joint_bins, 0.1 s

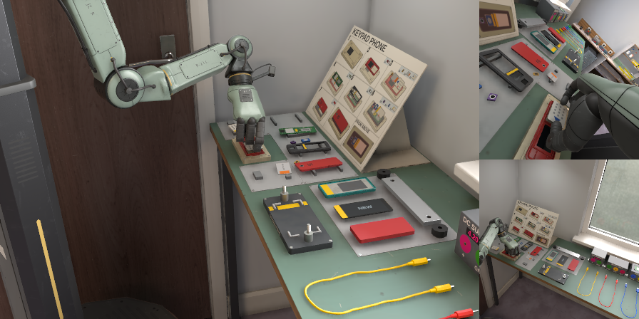R joints 6 7 92 -36 -113 100, 458 -155 24, -5 2 -100, -47 -88 0, 25, tips 22 26 129, 23 87 131, 8 53 80, -13 50 72. Torso joints 721. Camera -404 -1189 667, 55 70 -45, 77 -64 -4

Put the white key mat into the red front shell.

127 128 127 127 129 130 21 128 128 128 128 128 128 128 128 128 128 128 128 128
